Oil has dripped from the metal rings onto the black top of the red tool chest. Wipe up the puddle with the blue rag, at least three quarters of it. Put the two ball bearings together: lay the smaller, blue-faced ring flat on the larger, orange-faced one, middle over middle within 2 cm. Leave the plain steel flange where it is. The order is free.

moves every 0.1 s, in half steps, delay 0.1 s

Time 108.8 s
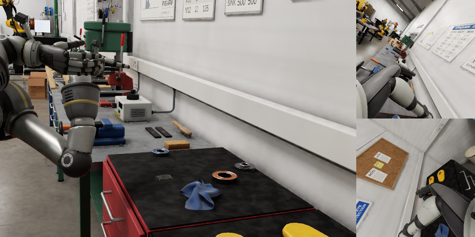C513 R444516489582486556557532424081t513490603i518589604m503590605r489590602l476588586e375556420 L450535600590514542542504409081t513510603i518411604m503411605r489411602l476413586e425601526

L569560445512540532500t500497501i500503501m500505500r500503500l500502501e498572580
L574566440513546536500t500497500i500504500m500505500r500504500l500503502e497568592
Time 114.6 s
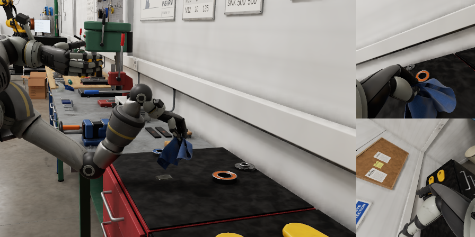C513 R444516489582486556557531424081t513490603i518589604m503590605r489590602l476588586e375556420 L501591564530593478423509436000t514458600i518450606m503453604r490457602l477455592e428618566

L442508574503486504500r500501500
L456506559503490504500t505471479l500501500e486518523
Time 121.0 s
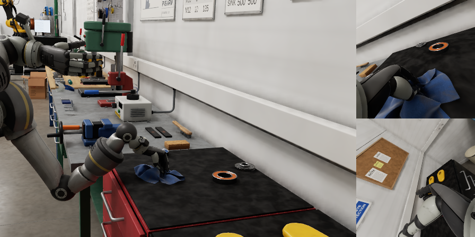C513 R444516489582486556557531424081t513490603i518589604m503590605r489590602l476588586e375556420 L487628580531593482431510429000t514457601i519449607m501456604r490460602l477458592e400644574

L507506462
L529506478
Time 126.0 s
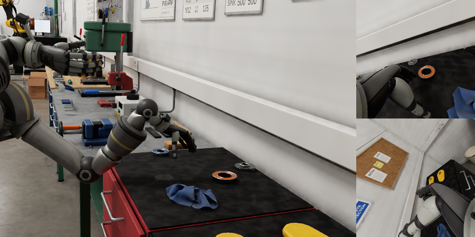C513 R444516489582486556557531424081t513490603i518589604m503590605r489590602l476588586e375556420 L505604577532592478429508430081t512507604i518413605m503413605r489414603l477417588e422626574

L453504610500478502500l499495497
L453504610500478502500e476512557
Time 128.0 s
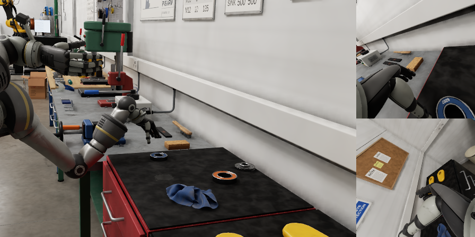C513 R444516489582486556557531424081t513490603i518589604m503590605r489590602l476588586e375556420 L475615649536593495471506405081t512510603i518411604m503411605r489410603l476412586e404633601

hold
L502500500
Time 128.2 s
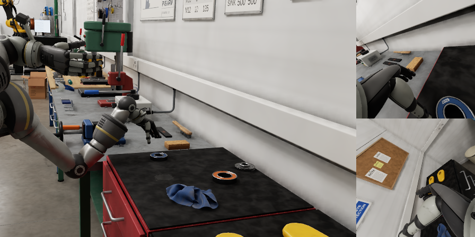C513 R444516489582486556557531424081t513490603i518589604m503590605r489590602l476588586e375556420 L475615649536593495471506405081t512510603i518411604m503411605r489410603l476412586e404633601

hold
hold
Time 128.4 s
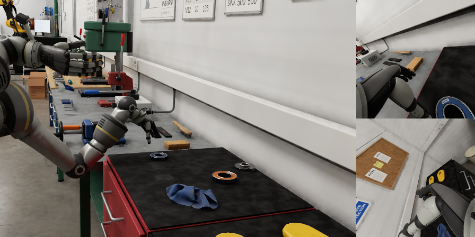C513 R444516489582486556557531424081t513490603i518589604m503590605r489590602l476588586e375556420 L475615649536593495471506405081t512510603i518411604m503411605r489410603l476412586e405633601

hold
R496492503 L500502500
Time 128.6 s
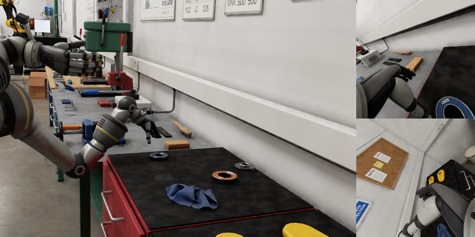C513 R444516489582486556557531424081t513490603i518589604m503590605r489590602l476588586e375556420 L475615649536593495471506405081t512510603i518411604m503411605r489410603l476412586e405633601

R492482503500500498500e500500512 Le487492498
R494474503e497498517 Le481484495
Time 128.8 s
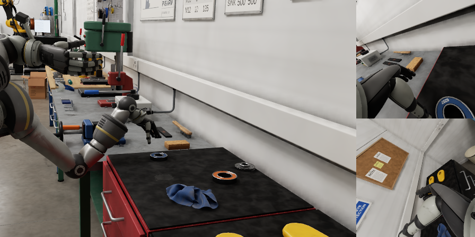C513 R444514489582486556557531424081t513490603i518589604m503590605r489590602l476588586e375556421 L476615649536593495471506405081t512510603i518411604m503411605r489410603l476412586e404632601

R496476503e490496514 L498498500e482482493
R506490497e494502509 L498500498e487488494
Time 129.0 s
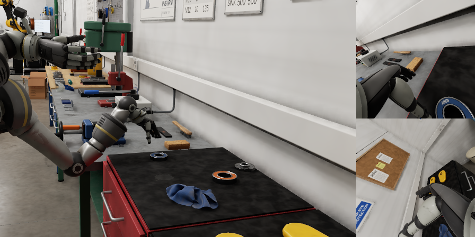C513 R442511490582486556557531424081t513490603i518589604m503590605r489590602l476588586e374555423 L475614649536593495471506405081t512510603i518411604m503411605r489410603l476412586e402630601

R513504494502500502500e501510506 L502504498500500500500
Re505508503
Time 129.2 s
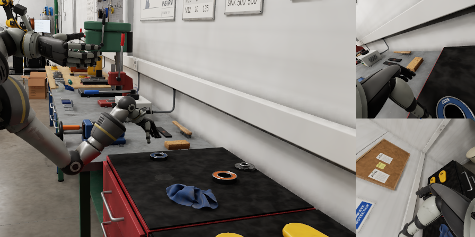C513 R443511489582486556557531424081t513490603i518589604m503590605r489590602l476588586e374555423 L475614649536593495471506405081t512510603i518411604m503411605r489410603l476412586e401629600

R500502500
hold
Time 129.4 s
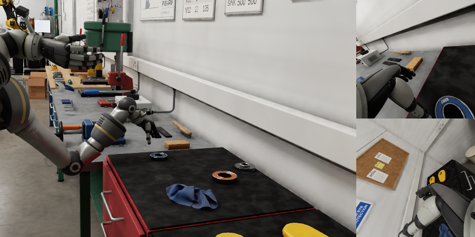C513 R444512489582486556557532424081t513490603i518589604m503590605r489590602l476588586e374556423 L475615648536593495471506405081t512510603i518411604m503411605r489410603l476412586e401629600

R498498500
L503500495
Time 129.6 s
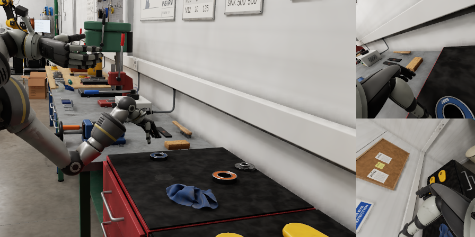C513 R444511489582485556557532424081t513490603i518589604m503590605r489590602l476588586e374556423 L475615648536593495471506405081t512510603i518411604m503411605r489410603l476412586e401629600

L513508473500506500500
L523514447500510500500
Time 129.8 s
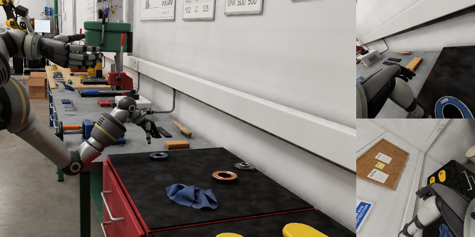C513 R444511489582486556557532424081t513490603i518589604m503590605r489590602l476588586e374556423 L476615648536593495470506405081t512510603i518411604m503411605r489410603l476412586e401629600

L530520431500512502500
L530526431500514502500
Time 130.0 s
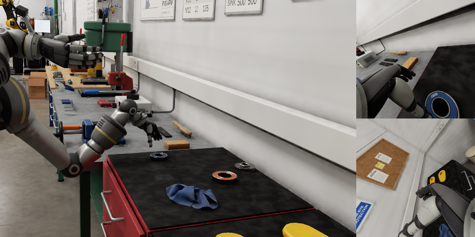C513 R444511489582486556557532424081t513490603i518589604m503590605r489590602l476588586e374556423 L479617641536593493466506406081t512510603i518411604m503411605r489410603l476412586e401631598

L520536454
L510542478500504500500
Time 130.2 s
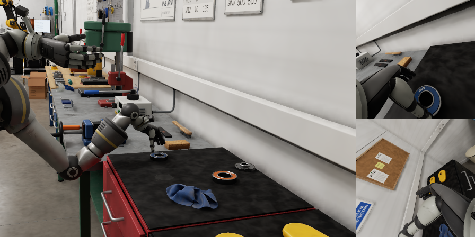C513 R444511489582486556557532424081t513490603i518589604m503590605r489590602l476588586e374556423 L482620634535593492461506408081t512510603i518411604m503411605r489410603l476412586e401632594

L505544493
L500538498
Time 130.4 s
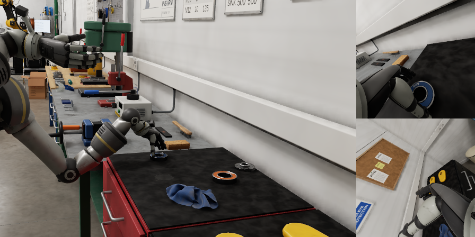C513 R444511489582486556557532424081t513490603i518589604m503590605r489590602l476588586e374556423 L483626632535593492461506408081t512510603i518411604m503411605r489410603l476412586e399635592

L498522500
hold
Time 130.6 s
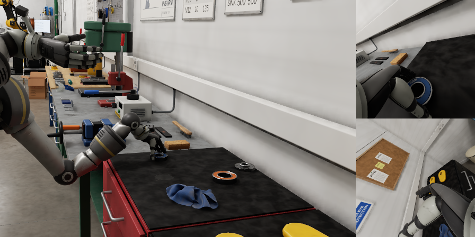C513 R444511489582486556557532424081t513490603i518589604m503590605r489590602l476588586e374556423 L482629632535593492461506408081t512510603i518411604m503411605r489410603l476412586e398636591

hold
L500500500
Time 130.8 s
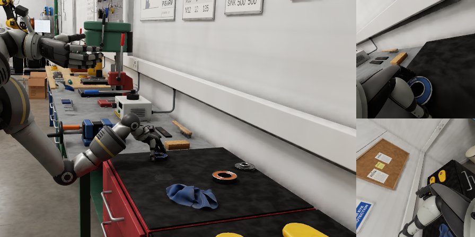C513 R444511489582486556557532424081t513490603i518589604m503590605r489590602l476588586e374556423 L482629632535593492461506408081t512510603i518411604m503411605r489410603l476412586e398636591

hold
Lt500493501i500502501m500502500r500502500l500501501
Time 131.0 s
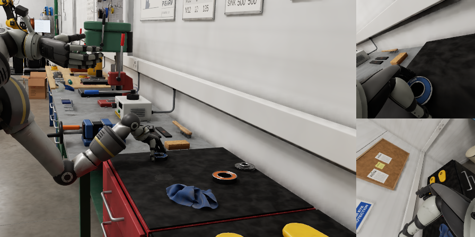C513 R444511489582486556557532424081t513490603i518589604m503590605r489590602l476588586e374556423 L482629632535593492461506408081t512510603i518411604m503411605r489410603l476412586e398636591

Lt500491501i500505501m500505500r500505500l500503502
Lt500492501m500505500
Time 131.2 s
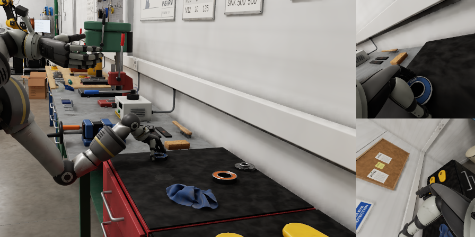C513 R444511489582486556557532424081t513490603i518589604m503590605r489590602l476588586e374556423 L482629632535593492461506408081t512507604i518412605m503412605r489412603l476413586e397636591

Lt500494500i500505500m500505500r500504500l500503502
Lt500494500i500505500m500505500r500504500l500504502
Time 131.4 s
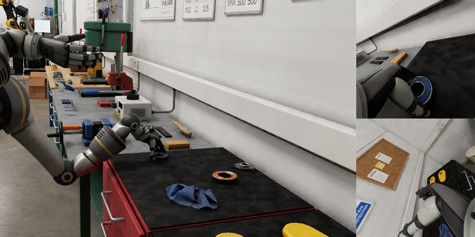C513 R444511489582486556557532424081t513490603i518589604m503590605r489590602l476588586e374556423 L482629632535593492461506408072t513501604i518417605m503416605r489415603l476415588e398636591

Lt500494500i500505500m500505500r500504500
Lt500499500i500505500m500505500r500504500l500503502
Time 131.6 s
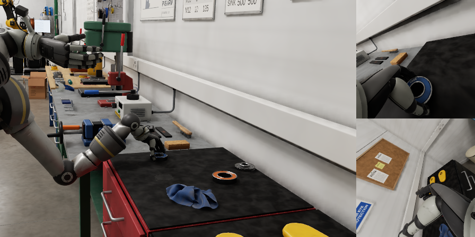C513 R444511489582486556557532424081t513490603i518589604m503590605r489590602l476588586e374556423 L482629632535593492461506408068t513499604i518419605m503419605r489417602l476418589e398636591

Lt500496500i500501500m500501500r500505500l500504502
Lt500485500i500506501m500503500r500507500l500505502
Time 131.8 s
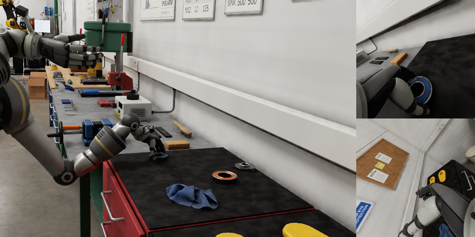C513 R444511489582486556557532424081t513490603i518589604m503590605r489590602l476588586e374556423 L482629632535593492461506408068t513500604i518420605m503420605r490418602l476419589e398636591

Lt501473498i499511501m500505500r500505500
L500494500t502468496i499516501m500508500r500503500
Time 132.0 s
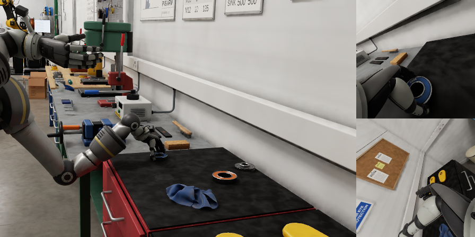C513 R444511489582486556557532424081t513490603i518589604m503590605r489590602l476588586e374556423 L482629632535593492461506408065t512497604i518420605m503419605r490422602l476423591e397636591

L500472500i499517501m500510500
L504444497i500518501m501511500r500502500l500501500
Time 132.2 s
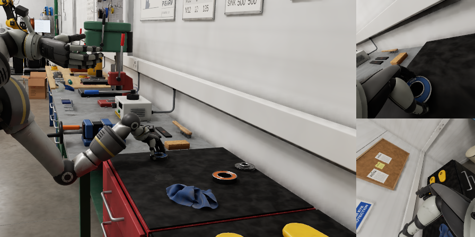C513 R444511489582486556557532424081t513490603i518589604m503590605r489590602l476588586e374556423 L482628632534594491461506408064t513496604i518420605m503419605r489422602l476424591e398636591

L514426489500504498500r500503500
L532428474500508500500
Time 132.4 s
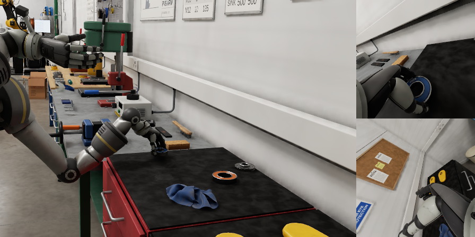C513 R444511489582486556557532424081t513490603i518589604m503590605r489590602l476588586e374556423 L483621632535593491460506408064t513496604i518420605m503419605r489422602l477424591e400634592

L557456455500512500500
L576486439500516500500
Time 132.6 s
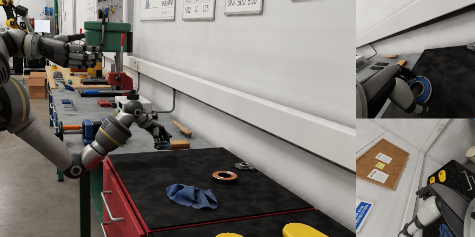C513 R444511489582486556557532424081t513490603i518589604m503590605r489590602l476588586e374556423 L488614628534593490457506410064t513496604i518420605m503419605r489422602l477425591e406629592

L585500431500518500500
L587500431500518500500
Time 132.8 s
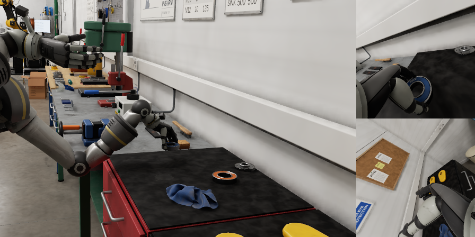C513 R444511489582486556557532424081t513490603i518589604m503590605r489590602l476588586e374556423 L499614619533594487450506414064t513496604i518420605m503419605r489422602l477425591e413624589

L585500431500518498500
L585502431500518498500
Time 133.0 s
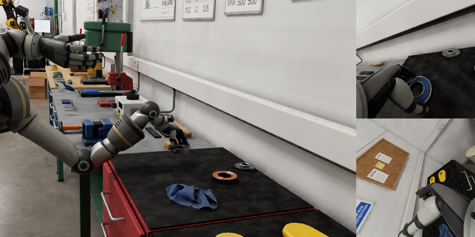C513 R444511489582486556557532424081t513490603i518589604m503590605r489590602l476588586e374556423 L508614611532594485444506417064t513496604i519420605m503419605r489422602l477425591e417620586

L587502429500518498500
L587502429500518498500
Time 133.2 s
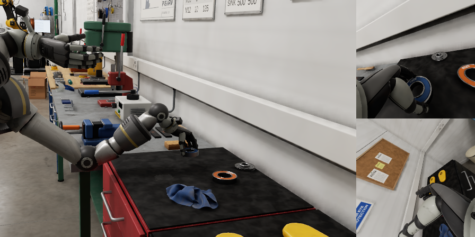C513 R444511489582486556557532424081t513490603i518589604m503590605r489590602l476588586e374556423 L518614604531594483439506421064t513496604i519420605m503419605r489422602l477425591e422616582

L585502430500518500500
L579500435500518500500
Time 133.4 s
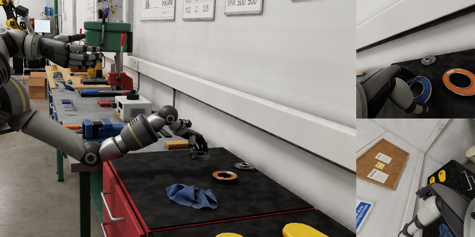C513 R444511489582486556557532424081t513490603i518589604m503590605r489590602l476588586e374556423 L527615596529594481433506426064t513496604i519420605m503419605r489422602l477425591e427609579

L564498448500514498500
L544500463500510498500
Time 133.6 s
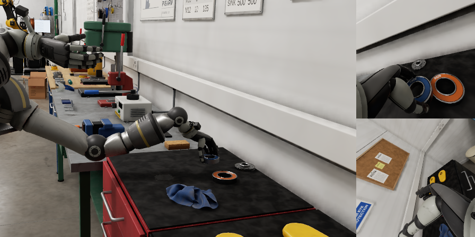C513 R444511489582486556557532424081t513490603i518589604m503590605r489590602l476588586e374556423 L534615590528594479429506430064t513496604i519420605m503419605r489422602l477425591e430603576

L523500482
hold
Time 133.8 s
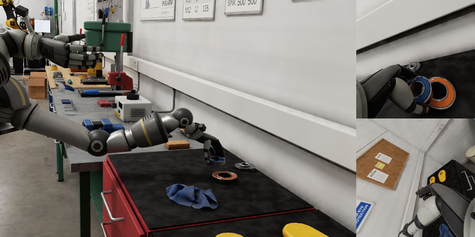C513 R444511489582486556557532424081t513490603i518589604m503590605r489590602l476588586e374556423 L537615588528594479428506431064t513496604i519420605m503419605r489422602l477425591e431600575

hold
hold
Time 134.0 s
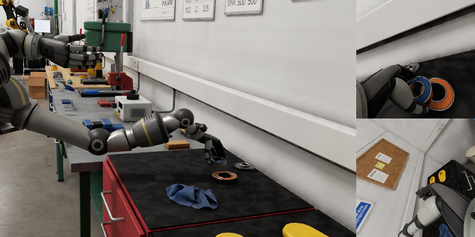C513 R444511489582486556557532424081t513490603i518589604m503590605r489590602l476588586e374556423 L537615588528594479428506431064t513496604i519420605m503419605r489422602l477425591e432599575

hold
hold
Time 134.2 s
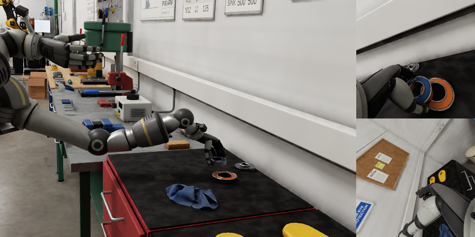C513 R444511489582486556557532424081t513490603i518589604m503590605r489590602l476588586e374556423 L537615588528593479428506431064t513496604i519420605m503419605r489422602l477425591e432599575

hold
Li498518500
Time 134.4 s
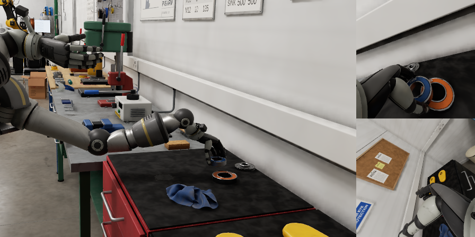C513 R444511489582486556557532424081t513490603i518589604m503590605r489590602l476588586e374556423 L537615588528593479428506431064t513496604i519420605m503419605r489422602l477425591e432599575

hold
hold
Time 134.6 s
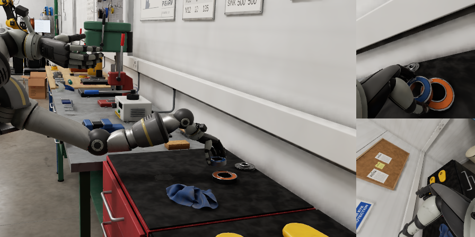C513 R444511489582486556557532424081t513490603i518589604m503590605r489590602l476588586e374556423 L537615588528593479428506431064t513496604i518420605m503419605r489422602l477425591e432599575

L514504485
L531512470
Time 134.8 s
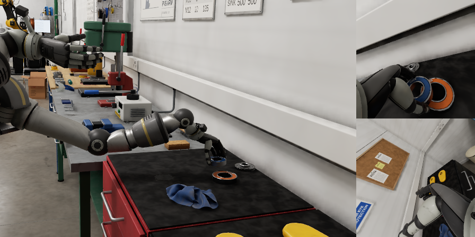C513 R444511489582486556557532424081t513490603i518589604m503590605r489590602l476588586e374556423 L538616587528593478428506431064t513496604i518420605m503419605r489422602l477425591e432598574

L536518463
L531524468
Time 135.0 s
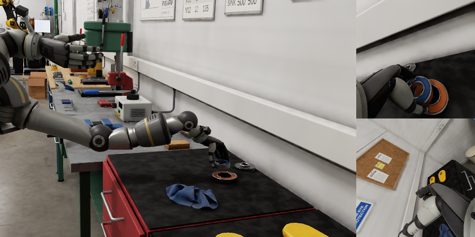C513 R444511489582486556557532424081t513490603i518589604m503590605r489590602l476588586e374556423 L542618583528594478428506431064t513496604i518420605m503419605r489422602l477425591e435592572

L517526481
L505526493t501477498i499513501m501508500
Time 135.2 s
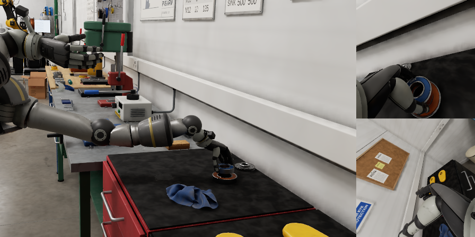C513 R444511489582486556557532424081t513490603i518589604m503590605r489590602l476588586e374556423 L545621580528594478428506431064t513496604i518420605m503419605r489422602l477425591e436588571

L500518500t500492500i500504500m500503500r500501500
L500506500t500501500i500499500m500499500r500499500
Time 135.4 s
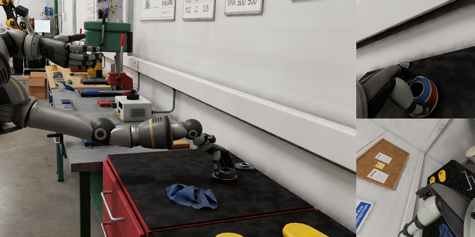C513 R444511489582486556557532424081t513490603i518589604m503590605r489590602l476588586e374556423 L545623580528594479428506431065t513497604i518420605m503419605r489423602l477425591e436589571

Ll500499500
Li500499500m500499500r500498500l500498500
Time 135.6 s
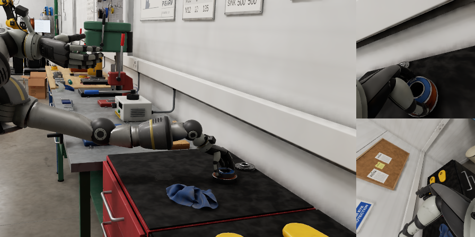C513 R444511489582486556557532424081t513490603i518589604m503590605r489590602l476588586e374556423 L545623580528593479428506431068t513499604i518418605m503418605r489422602l476424591e436589571

Lt501500500m500499500
Lt500502500i500497500m500497500r500496500l500497499
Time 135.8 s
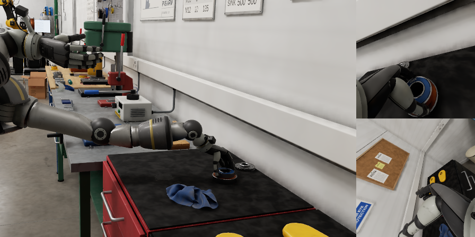C513 R444511489582486556557532424081t513490603i518589604m503590605r489590602l476588586e374556423 L545623580528593479428506431069t513499604i518418605m503417605r489421602l476423591e436589571

Lt500507499i500496500m500494500r500494500l500494497
Lt500509500i500495500l500493497
